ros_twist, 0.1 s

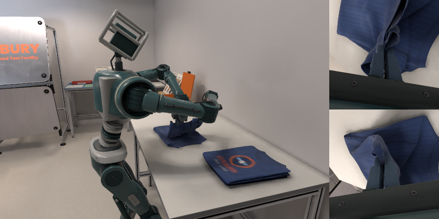R 532 19 134, 1 52 -85, -13 -84 -52, 4. L 372 25 133, 15 52 -84, 11 -85 -51, 4. Base. Camera -201 -1052 581, 39 87 -28, 91 -41 -1

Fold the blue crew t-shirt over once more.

right_twist: {linear: {x: -0.003, y: -0.032, z: -0.061}, angular: {x: 0.23, y: -0.04, z: 0.08}}
right_gripper: {position: 0.000}
left_twist: {linear: {x: -0.012, y: -0.035, z: -0.062}, angular: {x: 0.18, y: 0.03, z: -0.08}}
left_gripper: {position: 0.000}
cmd_vel: {linear: {x: 0.000, y: 0.000}, angular: {z: 0.00}}
